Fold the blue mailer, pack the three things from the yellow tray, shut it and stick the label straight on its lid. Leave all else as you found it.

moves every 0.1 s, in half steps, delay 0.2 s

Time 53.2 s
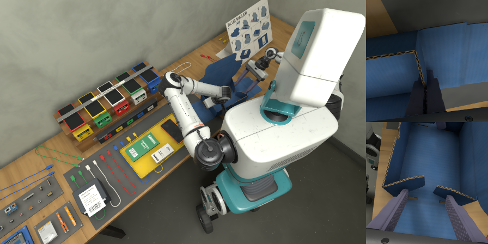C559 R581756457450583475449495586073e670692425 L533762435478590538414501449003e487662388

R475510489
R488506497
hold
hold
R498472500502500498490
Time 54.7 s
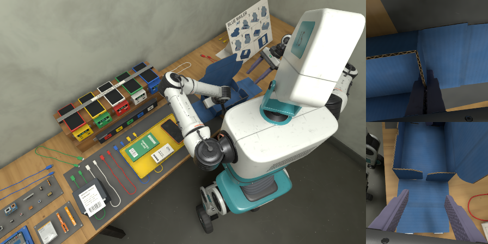C559 R605740471445581482463495593063e681684420 L533762435480590540414504449003e485662387

R575552548489512517460
R548576531491508519478 L498508498498498500500
R519590513493504518500
R477570487495502512500
R438530466498500504500
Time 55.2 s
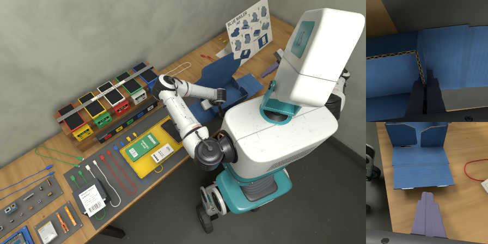C559 R621756481431569479471500596000e673692423 L533762435485589543414510449003e482663385

R421506455500490500500e515500489
R419500453500476500500
R423500458500468500500 L498510498496500504500
R428502460500468500500 L506510502494502506500
R444496469502478494500 L512512503494504504500
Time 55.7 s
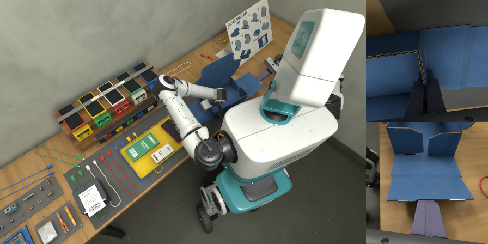C559 R603760471433567469458500591000e671695423 L531762434481589540415506448003e483662386

R455482477505488490500 L520512503496506502500
R475478487513498479500 L512512499498504502500
R479478489517498475500
R477476489531472488500
R477480489547440509500
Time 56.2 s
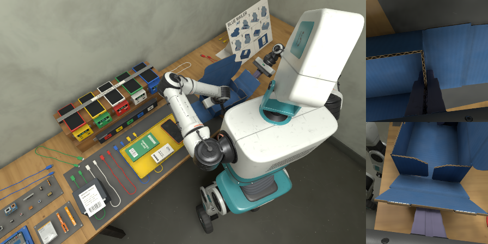C559 R594756465447579468449500586000e670691425 L532762434477590538414500448003e487662387

R479484489550420525500
R483488489548414535500
R486490493547414541500
R490492497547416545530
R496494498534438536500
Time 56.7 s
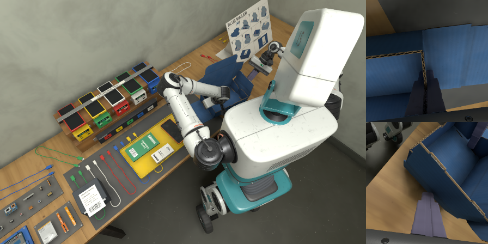C559 R589751463449581470414455525000e671691425 L532762435478590538414501450003e487662387

R500498498519464523500
R500500500513478515500
R500500500513482513500
R500498500511482511500
R500498500511482511500
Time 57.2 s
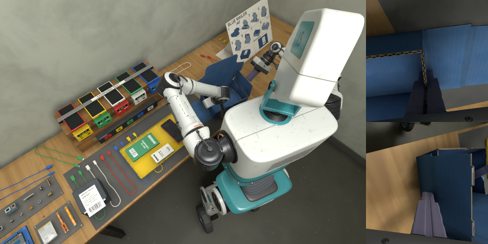C559 R588750462442575467426435482000e670694424 L532762435478590538414501450003e487662387

R498498502511482511500e488530493
R498496502509484510500e471564484
R500502500504492504500e469564482
R502504500
hold
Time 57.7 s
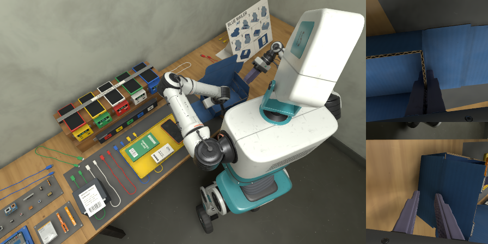C559 R588750462441573465435431466030e666704421 L532762435478590538414501449003e487662387

hold
R510494499498504504530
R514482497496506506500
R498470492
R475468485
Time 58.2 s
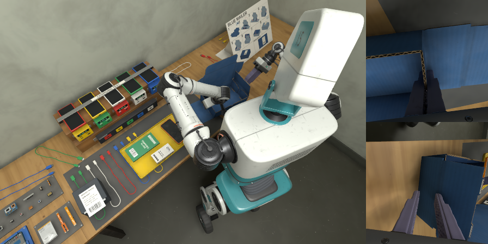C559 R590748462438571466436430469030e668704420 L532762435478590538414501449003e487662387

R457480481
R451498477504500496500
R457516479519500481500
R467528482534502466500
R479542489551504453500e492498506
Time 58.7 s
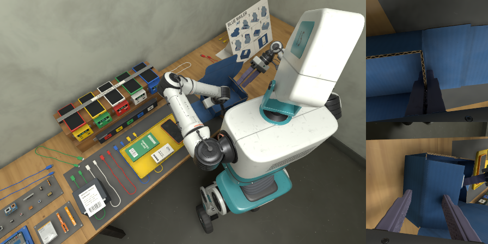C559 R581745457443577470432436465059e667704420 L532762435478590538414501449003e487662387

R494552494563508446497e486504507
R504554498565512454500e490512499
R508552500562512466488e487522491
R510542501551512477500
R512532501539510486490
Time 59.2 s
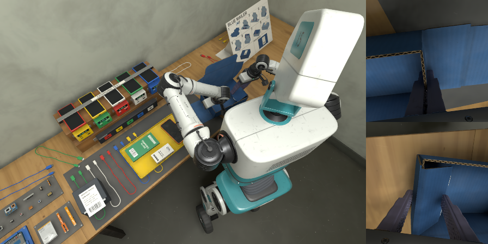C559 R579756455479595523412492452048e665706420 L532762435478590538414501449003e487662387

R512518503522506493488
R508516498504502498490
R508514500498502498490
R508514500498500498490
R510514501498500500490
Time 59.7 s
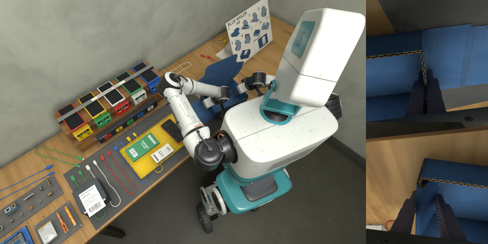C559 R581759456485590541410505456032e665708418 L532762435478590538414501450003e487662387

R510512501496500502490
R510510501496500502490
R508510502498500500490
R506510500500500498491
R504508500500500496493
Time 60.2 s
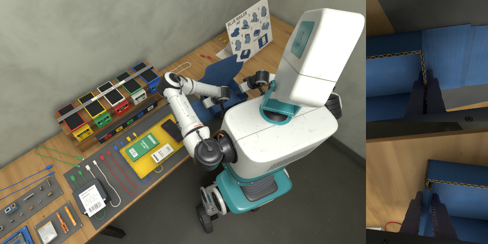C559 R583759457480590539411500454015e670706417 L532762435478590538414501450003e487662387

R504508498500502496494
R502508498500502496495
L502510498498498502537
hold
hold
hold
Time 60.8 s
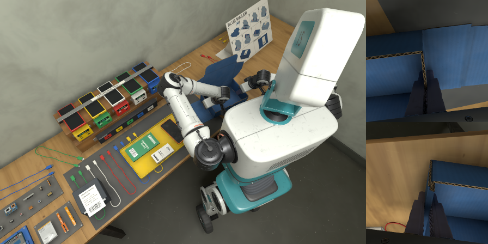C559 R583759457480590538412500453009e670706417 L532762435478590538414501450003e487662387

hold
hold
L492504494498500500500
L487474491500506494500
L487438489499512484495
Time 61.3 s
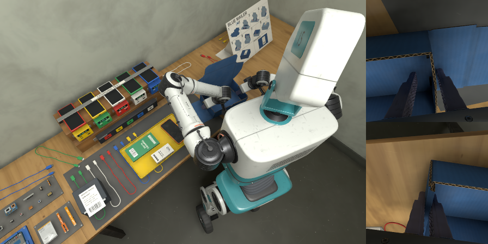C559 R583759456480590539412500453008e670706417 L533762435478590538414500449039e487662388

L495408490493512476500e431436450
L510400493484508469500e439442447
L541416512484508461495e451474459
L568440530487508453500e469508478
L587468545493508454495
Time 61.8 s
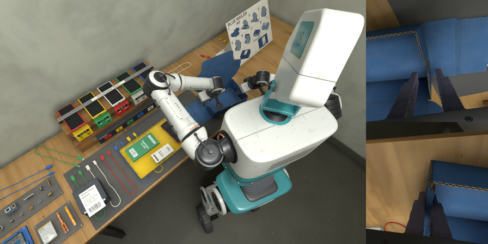C559 R583759456480590539412500453008e670706417 L533742433500594533412516456030e471650376

L595488554498506460500
L599504556500504466495
L598508558502502470500
L598512558502502472495
L595518556503502476500
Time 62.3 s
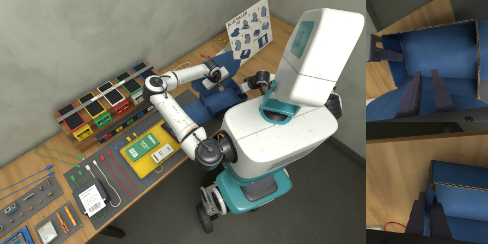C559 R583759456480590539412501453008e670706417 L557736446537589528420546460020e477662382

L591534553501500484495
L583548547501500490500
L550548529502500494497
L512542507e518520505
L496538498502498502497
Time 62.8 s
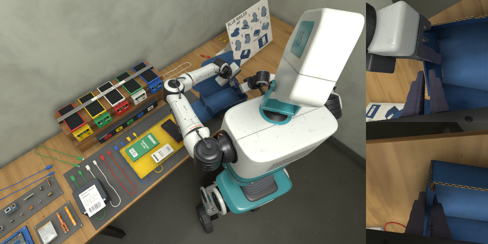C559 R583759456480590539412500453008e670706417 L581744460551581528429559461003e493676390

R504508502498502498511 L492550496
L494550498498500504500
L494552498
hold
L494550492
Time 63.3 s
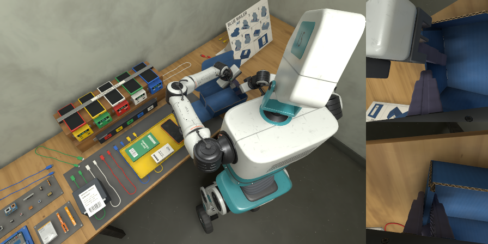C559 R583760456481590538411500454019e670706417 L581745460554578531431562463000e492677389

hold
hold
hold
hold
R500504508
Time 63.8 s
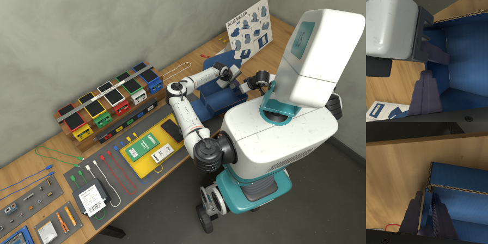C559 R583760456481590538411501454020e669706417 L581746461555578531432563463000e492677389

R500506508
R502506508
hold
hold
L473504480
L450462463495498512500
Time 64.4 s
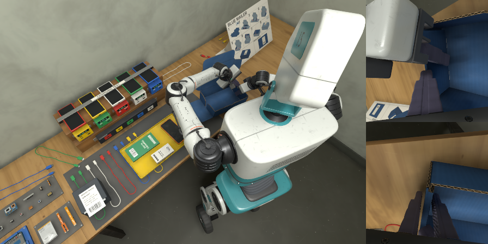C559 R583760457481590538411501454020e669706417 L581746460555578531432563463000e492677389

R500504502 L431438452499492510500
R500502496502502500490 L406456431499486512500
R498504496502504500490 L395480426497482510500
R498502498500502498490 L393492426494478508500
L389500426488468503500e422468426
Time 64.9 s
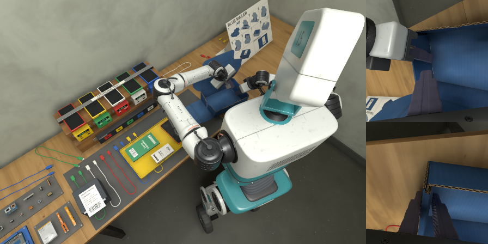C559 R583761457481590539411501455020e669707417 L564736448546583533430556456000e473663379

R502502502 L388506428482456495500
R511500509500500500495 L388510432473444486500
R519500515500500500495 L388514436467434478500
R523500517502500500495 L390518442464426470500e442512397
R521500517 L397518448464424466500
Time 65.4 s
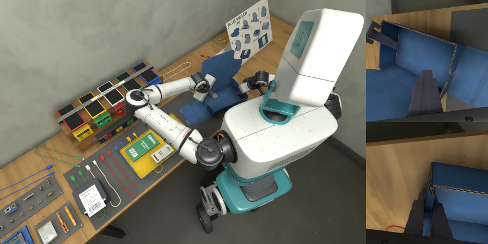C559 R585761458482591538411501455010e671706417 L534736429537586536457550425000e452660355

R513500511 L409516459466424460500
R504502504498502500500 L422518469467426456500
R502500502495502510500 L428520476471426454500
R502496502491500519500 L435530480475430453500
R502496500493500514500 L453560487486448459500
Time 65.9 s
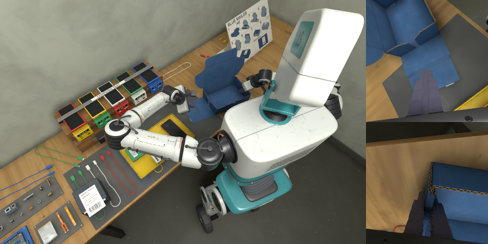C559 R588761461481590538410500456009e674704415 L509741418544582537534523409000e443666328

R500498500 L470590494496468468500
L488584499505486480500
L504556504509496487500e504532506
L533528516508500494500
L558510531504502498500
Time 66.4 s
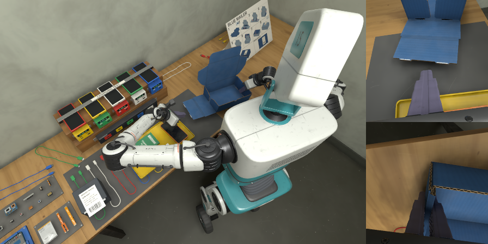C559 R588761461474590534411491456008e677702414 L500758415553570548567500426000e443677320

L574502540502514498500
R500500500500500500500 L579500541500526500500
R498500498504500496500 L574500538500532500500
R481500491504498496500 L570496532500530500500
R477500487502496498500 L555488523496520506500
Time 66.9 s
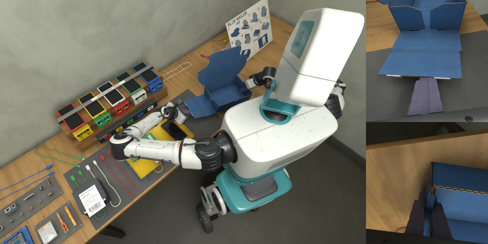C559 R591761462478590536410495457008e676702414 L516760424561567543557501418000e446682337

R473504484500496498500 L551478517495510512500e518458567
R492502496502498496500 L527476514489502523500e518430565
R500500498 L521476511490506531500
L521478511512532535500
L521478513536564534500
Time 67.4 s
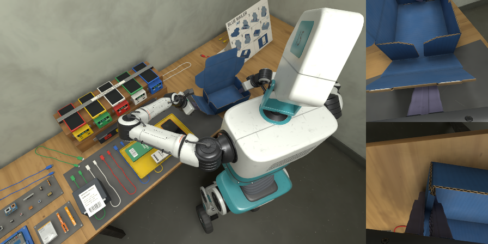C559 R588761461482590539410501456008e673704416 L527756429556577530546501411000e452670355

L519482511550582529500
L517486509557586523500
L512490505561586518500e493524486
L508490502565584516530
L504492500567582514500
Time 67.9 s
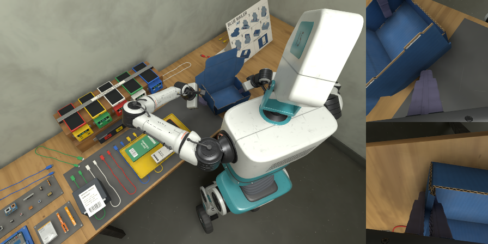C559 R588761461481590538411500455008e674704416 L532752432552581529481544412000e453671357

L502494498563574514500
L500496500541546510500
hold
hold
hold
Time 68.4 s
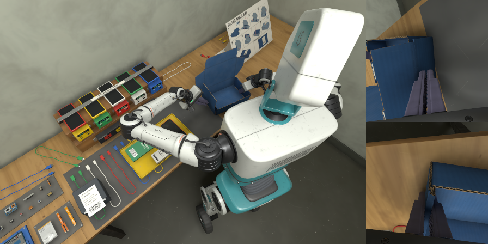C559 R588761461481590538411500455008e673704416 L532750432561572533436569466025e451679351

hold
hold
L488488499504502496530
L480478499506504492500
L496468506
L523468513500502498500
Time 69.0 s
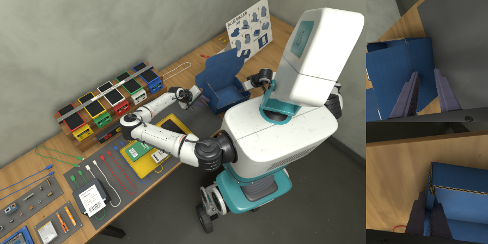C559 R588761461480590538410499455008e674704416 L530749432562571533437570468030e450679348

L543478519498502502500
L547498523496500508500e525476555
L543516521496498526500e541454576
L535528516493498549500e560426595
L522540507492494571500e591410609
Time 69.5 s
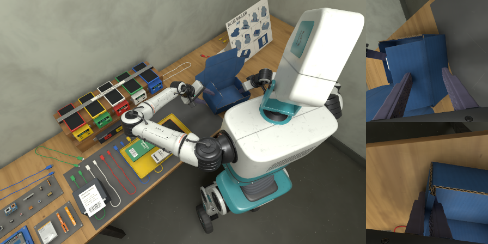C559 R588761461482590539410501456008e674704416 L538744436560573532434568468060e455673360

L506550502495490584500e629420617
L496552498505484582497
L490556495510482574488
R498500500 L488546495513484557500
L490528495514488541486
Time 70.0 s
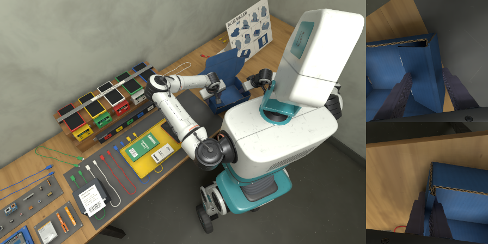C559 R588761461482590539410501456008e673704416 L542755437501595533410515459059e486657387

L490514493509494521500
L492506494502498506490
L490502495498500502490
L494500496498500500490
L492500496500502498490
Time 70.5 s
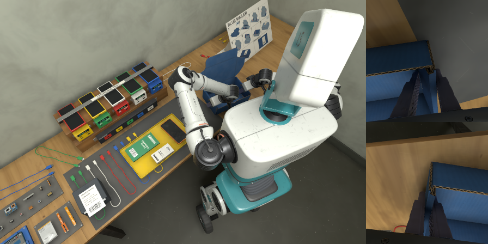C559 R588761461481590539410501455008e673704416 L540760436475588539412496453027e497658391

L492500496502502496490
L492500496502502496491
L496500498500502498495
L496500498500500500495
L498500498
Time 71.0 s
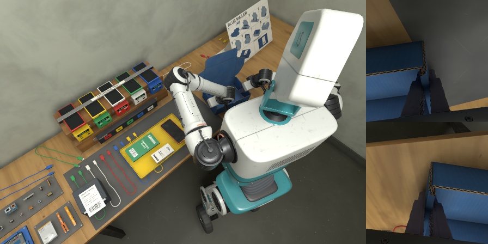C559 R588761461481590539410501455008e673704416 L538760435479589542411500455009e493658389

hold
hold
R502500502500500498522 L498500500498500500505
hold
hold
hold
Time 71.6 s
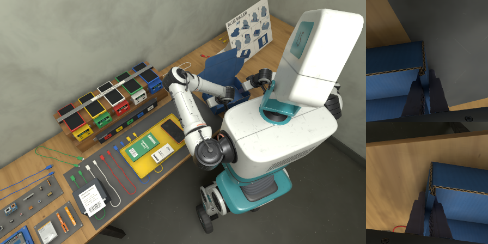C559 R588761461481591538411500455009e673704416 L538760435480589541411500455009e493658389

hold
hold
R502474498498502498500
R504428496492506494500
R498396494476504497495
R484386493458498506500
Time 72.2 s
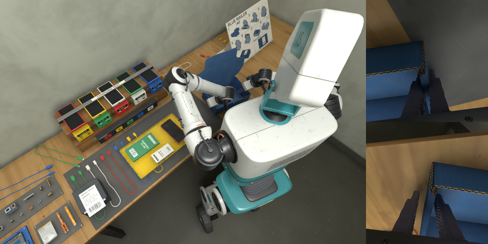C559 R588757460483591537410501456030e672702419 L538760435480589541411500455009e492657389

R453408487449490519500e452478539
R410450473446488533495e440508528
R384488465452492537500e433528518
R378504461464496532495e428536510
R379510457471498524500
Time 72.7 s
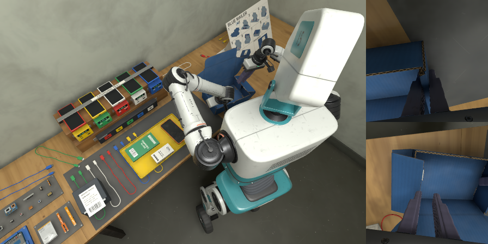C559 R575736456468595497415470457022e658700427 L538760435479589541411500455009e493657389

R381514455477500519495
R385526455483500517500
R393544454489500513497
R422550467494500506500
R467544486498500502497
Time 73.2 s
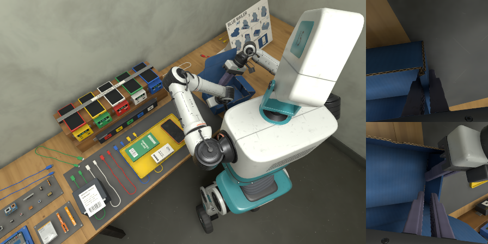C559 R543740444450583475424444466008e638708427 L538760435479589541411500455009e493657389

R500540500
R510542501500502500497
R510548501 L500500500498500500511
hold
hold
